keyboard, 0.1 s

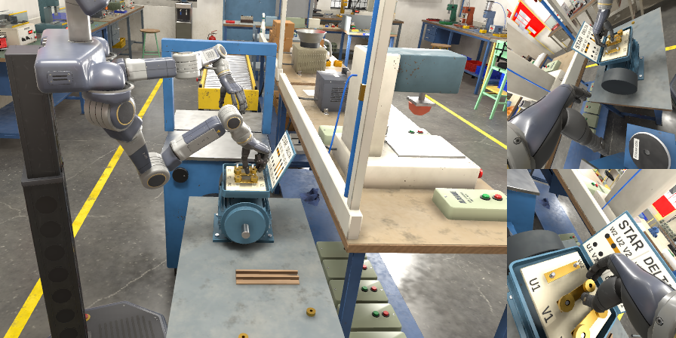R 32 636 1368, -1 100 -1, 82 1 58, 30, tips 16 24 124, 24 69 125, 7 70 125, -10 41 58, -22 41 53. L -74 539 1748, 0 100 0, -67 0 74, 96, tips 15 12 123, 21 -106 124, 4 -106 125, -13 -107 122, -28 -104 102. Base. Camera 1631, 2 42 91, 100 -5 0

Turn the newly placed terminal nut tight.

R> d1 w1 q13 x1 thumb -1 2 0 index 0 -2 0 middle 0 -3 0 ring 0 0 1 little 0 0 3
